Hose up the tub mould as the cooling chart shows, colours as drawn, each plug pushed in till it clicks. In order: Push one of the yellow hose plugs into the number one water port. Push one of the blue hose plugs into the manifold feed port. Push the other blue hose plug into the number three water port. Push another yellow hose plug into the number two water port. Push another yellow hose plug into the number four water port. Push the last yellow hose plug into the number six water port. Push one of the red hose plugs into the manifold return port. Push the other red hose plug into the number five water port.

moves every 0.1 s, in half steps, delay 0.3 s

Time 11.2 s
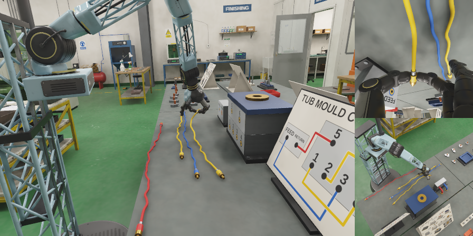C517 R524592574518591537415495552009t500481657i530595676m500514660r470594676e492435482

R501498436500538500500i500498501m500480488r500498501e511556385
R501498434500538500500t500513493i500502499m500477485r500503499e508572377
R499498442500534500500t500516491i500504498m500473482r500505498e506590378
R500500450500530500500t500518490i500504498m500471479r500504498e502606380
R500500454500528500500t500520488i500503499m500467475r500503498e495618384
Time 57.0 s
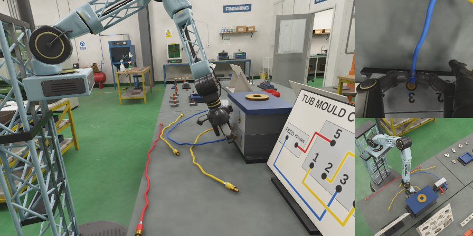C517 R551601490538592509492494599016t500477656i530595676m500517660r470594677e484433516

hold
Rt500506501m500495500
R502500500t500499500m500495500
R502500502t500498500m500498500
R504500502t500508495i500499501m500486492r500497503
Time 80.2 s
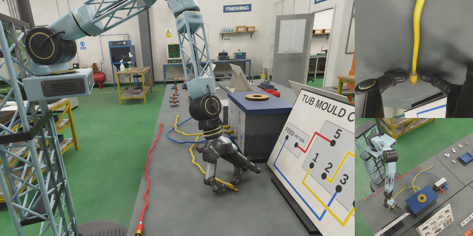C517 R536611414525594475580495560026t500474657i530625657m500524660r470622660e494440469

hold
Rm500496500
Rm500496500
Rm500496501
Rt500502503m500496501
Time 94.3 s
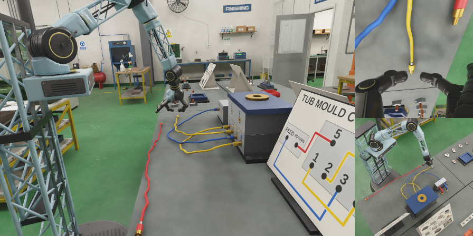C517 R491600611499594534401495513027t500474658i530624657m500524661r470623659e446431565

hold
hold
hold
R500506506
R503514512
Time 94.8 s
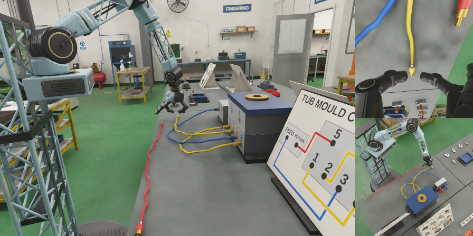C517 R491600611499594534401495513027t500474658i530624657m500524661r470623659e447431565

R505524518
R507530522
R505536518502502500500
R503536512
R502530502
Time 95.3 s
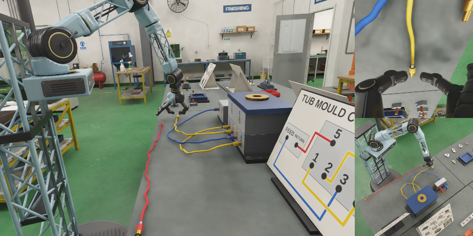C517 R492605615499594534401494513027t500474658i530624657m500524661r470623659e447436568

R502520500500500498500
R500510500
hold
hold
R498510500
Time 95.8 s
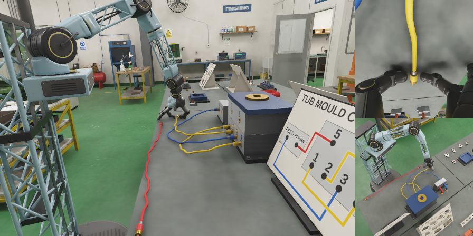C517 R492611616501594535401495514026t500474657i530624657m500524661r470623659e450441569

R498516500t500501501m500498499r500502498
R498516500t500504502m500495500
Rt500504502
Rm500496501
Rm500496501
Rt500501502m500496501
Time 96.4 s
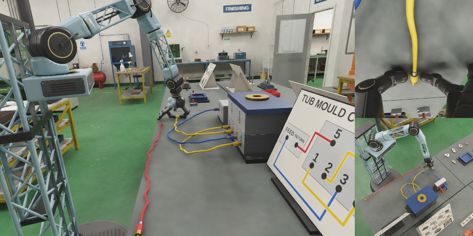C517 R493612616501594535401496514022t500476656i530626656m500521659r470622659e450441569

Rt500502502m500496501
Rt500499502m500501501
R496516500t500505498i500498503m500488494r500501499
Rt500513493i500495504m500476485r500498502
Rt500519489i500493506m500468476r500494505
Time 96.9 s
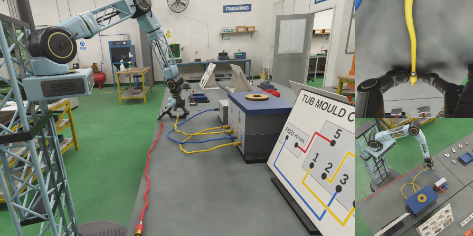C517 R493612616501594535401496514015t500479656i530625656m500517660r470622660e450441569

Rt500518491m500470478r500492506
Rt500520491i500493506m500469479r500491506
Ri500493506r500494504
Rr500498501
Rt500519490i500493506m500469478r500502499
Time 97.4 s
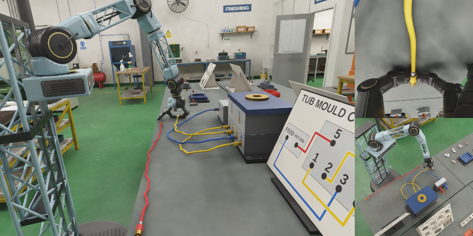C517 R493612616500594535401495514010t500481655i530625657m500514658r470608670e450442569

R496510500
R496496500502500500500
R498480500504500500500
R502458498506500498500i500492506r500501499
R504442492508502498500t500518490i500492506m500470479
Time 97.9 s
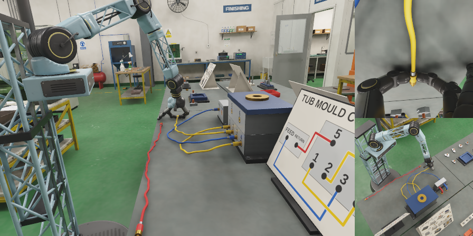C517 R492612616499594535401494514010t500481655i530622659m500514659r470607671e450441569

R505430476510508498500t500515492i500492506m500474483r500498501
R510428455510514498500t500512494i500492505m500479487r500498501
R517438429506520498500t500508496i500492505m500484491
R520454411504524500500t500509496i500492505r500504497e498448460
R523472401502526500500t500511494i500492505m500480488r500507496e501462468
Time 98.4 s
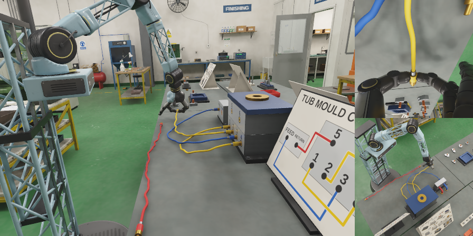C517 R494597612504591541402495519010t500481656i530611668m500514659r470601674e450428560

R525482399500528500500t500514492i500492504m500477485r500508495e503472474
R527486397498530502500t500516491i500492504m500474482e503478476
R525486397498530502500t500518490i500494503m500471480e505480476
R525486395498530500500t500520488i500496502m500469477r500504497
R525486395500528500500
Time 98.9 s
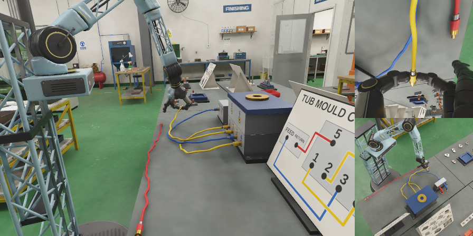C517 R500589587514590541410495543010t500481656i530598674m500514659r470604673e450418551

R525486397500528500500t500521487m500467476
R527486397498530500500
R525486399498530500500
R525486397498528500500
R525486397498528500500
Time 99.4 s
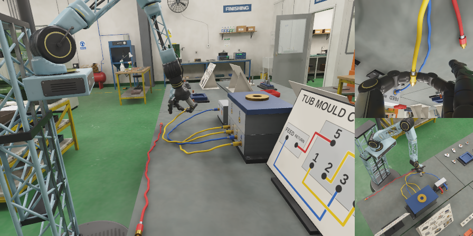C517 R507585559524590535424494565010t500481656i530595676m500514659r470602674e453413544

R527484397498530500500
R525486397500530500500e516490463
R525486397500528500500e516492461
R525486397498528502500e516490459
R527484397498530502500e518488455
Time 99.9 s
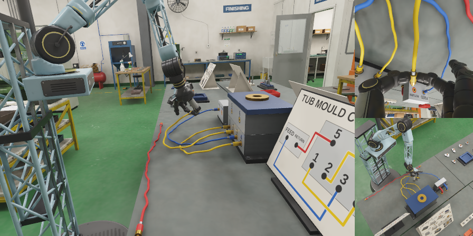C517 R514581532532591528444495583010t500481656i530595676m500514659r470602674e458409534

R527484397498530500500e518490453
R527486397498530500500e518492451
R527486399498528500500e518492447
R529486401498528502500e519492443
R540490406498526504500e523494433
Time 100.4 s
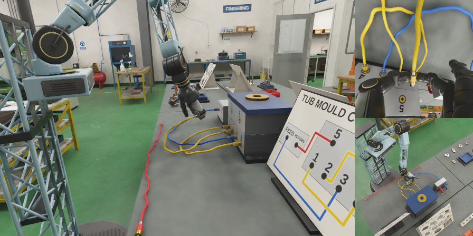C517 R522577505537591518468495595010t500481656i530595676m500514659r470602674e463407521

R550494418498524506500t500519489i500499500m500469479e524494421
R549500444498516508500t500516491i500497501m500473483r500505497e520498421
R543502470498508510500t500513493i500494502m500478487r500503498e517498427
R539504484498504510500t500510494i500497502m500482490e517502431
R538504490498502508500t500511494i500500501m500481489r500504498e516508457
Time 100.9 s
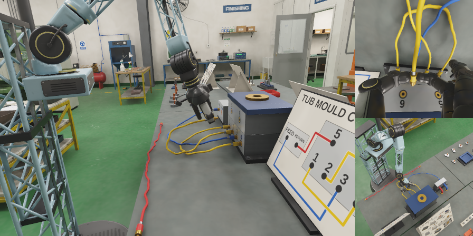C517 R532575483536593509489495599010t500481656i530593677m500514659r470602674e468405503

R534506494500500508500t500513493i500502499m500479488e514518503
R524502501500500506500t500510495m500483491e511516526
Ri500501499r500503498e505510520
R502500500t500511494i500502499m500482490r500501499
hold
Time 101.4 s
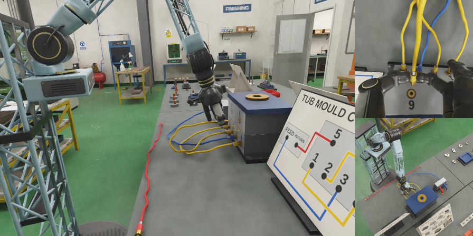C517 R541577480529595507492495600010t500481657i530592677m500514660r470605672e472408497

Rr500499501
Rt500510494m500483491r500497502
Ri500501500
Rt500511494r500500499
Rr500501499
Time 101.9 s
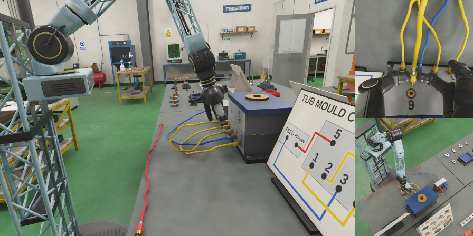C517 R542577481529595507492495600010t500481657i530593677m500514660r470606672e472408497

Rr500499500
Rr500495502
R502500500
R510498500r500495502
R522494499500498500500r500495502
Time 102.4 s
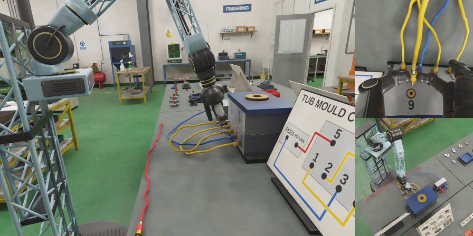C517 R542577480529595507492495600010t500481657i530594677m500514660r470602673e472408497

R530492501
R532492501500498500500
R530496499500498500500
R530498501
R524502499
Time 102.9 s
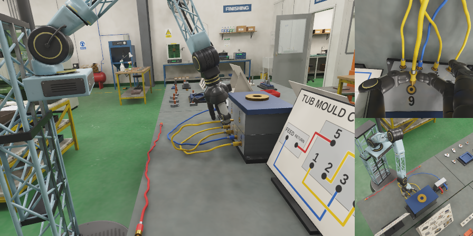C517 R547575480529595508491495599010t500481657i530594677m500514660r470595676e473410501

R516502501
R510504500t500513492m500481489
R508502500t500511494m500484492r500499501
R510502500
R512498499500498500500t500513492m500481489
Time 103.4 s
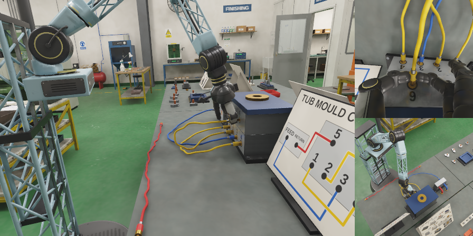C517 R553576481529595508490495599010t500481657i530594677m500514660r470595676e475413503

R514498499t500515491m500477486
R516498499t500517489m500474483
R516498501t500519487m500471480
R516498501500500498500t500521485m500468477
R516498501t500522485m500467476
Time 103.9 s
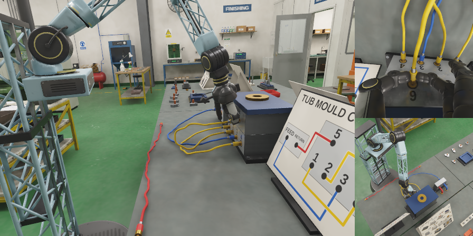C517 R554576481528596509488494599010t500481657i530594677m500514660r470595676e476414503

R516498501500502500500t500521486m500467474
hold
hold
hold
R508498500t500513492m500478486
